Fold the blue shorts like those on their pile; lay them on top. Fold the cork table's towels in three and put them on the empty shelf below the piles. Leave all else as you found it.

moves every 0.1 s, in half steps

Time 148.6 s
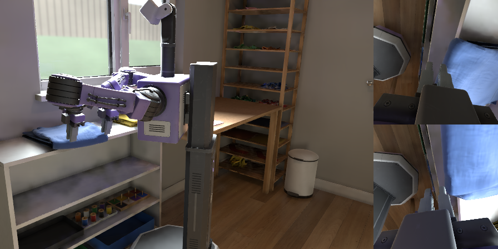C515 R414608593481597516424475561014e426548668 L385608563481597515424475560014e416539474

R497546497 L503546503e489520504
R496544498 L501544503
R494530504 L496530505
R489514510 L490514509
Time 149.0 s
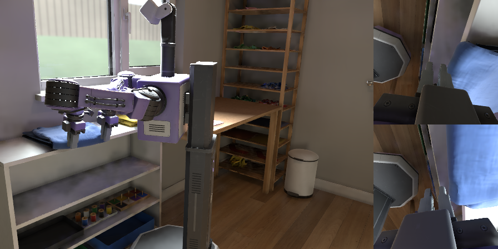C515 R413615593481597516424475560014e426553667 L385615563481597515424475560014e414542475

R485502515 L485500513
R482500516 L485498513
R481498513e505512513 L485500513
R481498513e506510516 L485500513
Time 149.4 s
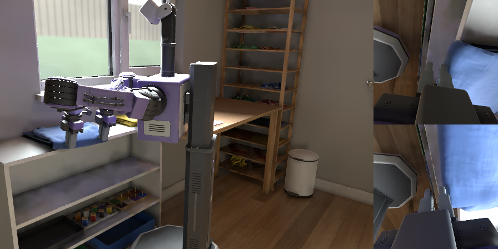C515 R410615595481597515424476561014e427555670 L382615566481597515424475560014e412542478

R483500514e506508516 L485500513
R483500514e506504516 L485498513
R483498514e505508513 L484498512
R483500514500500500500e505506509 L486500511
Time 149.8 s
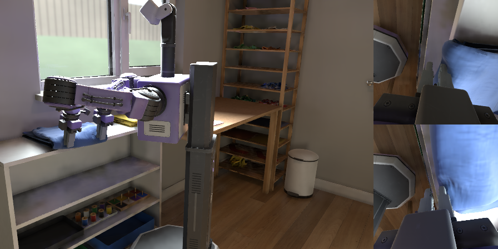C515 R406615598481597515424476561014e428556672 L379615568481597515424476560014e410542480

R489500510 L490500509
hold
hold
hold
hold
